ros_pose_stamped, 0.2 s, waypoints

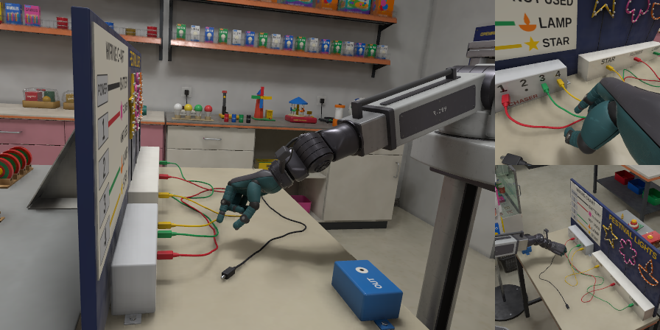R 724 58 66, 48 33 -81, 59 -81 2, 13, tips 15 25 121, 15 70 123, 6 36 86, -8 32 78, -18 32 71. Base. Camera 934 773 363, -31 -92 -23, -95 30 7
pose: {position: {x: 0.7237, y: 0.0576, z: 0.0657}, orientation: {x: -0.905, y: -0.297, z: -0.293, w: 0.085}}
gripper: {position: 0.0133}
thumb: {thumb_x: 0.0154, thumb_y: 0.0247, thumb_z: 0.1215}
index: {index_x: 0.0148, index_y: 0.0700, index_z: 0.1231}
middle: {middle_x: 0.0063, middle_y: 0.0360, middle_z: 0.0864}
ring: {ring_x: -0.0082, ring_y: 0.0316, ring_z: 0.0779}
little: {little_x: -0.0184, little_y: 0.0324, little_z: 0.0705}
base: {forward: 0.0000, left: 0.0000, turn_left: 0.000}

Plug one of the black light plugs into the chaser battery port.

pose: {position: {x: 0.7213, y: 0.1078, z: 0.0558}, orientation: {x: -0.896, y: -0.326, z: -0.285, w: 0.101}}
gripper: {position: 0.0135}
thumb: {thumb_x: 0.0152, thumb_y: 0.0247, thumb_z: 0.1215}
index: {index_x: 0.0148, index_y: 0.0699, index_z: 0.1231}
middle: {middle_x: 0.0060, middle_y: 0.0359, middle_z: 0.0861}
ring: {ring_x: -0.0083, ring_y: 0.0308, ring_z: 0.0773}
little: {little_x: -0.0182, little_y: 0.0327, little_z: 0.0711}
